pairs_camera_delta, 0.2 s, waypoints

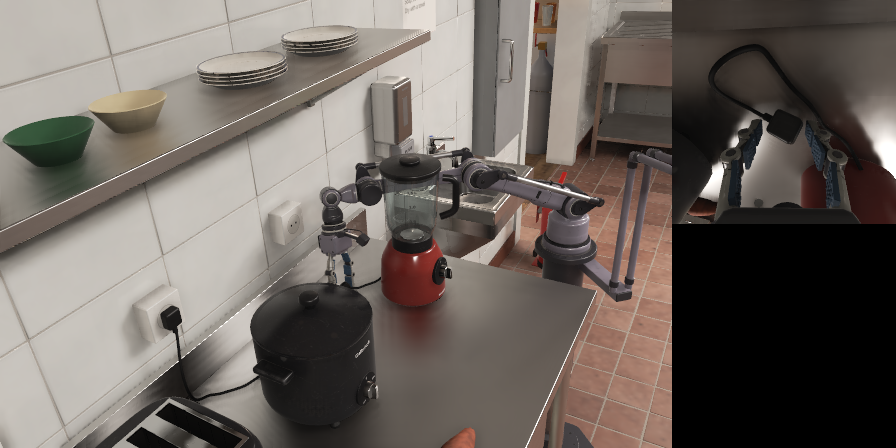R 15 160 1580, 13 96 23, 59 -26 76, 58. Camera 1820, -9 -88 -47

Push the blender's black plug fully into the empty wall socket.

position x=+1 y=+2 z=+0 rotation rx=+0.0 ry=+0.1 rz=+0.0 grip=-24
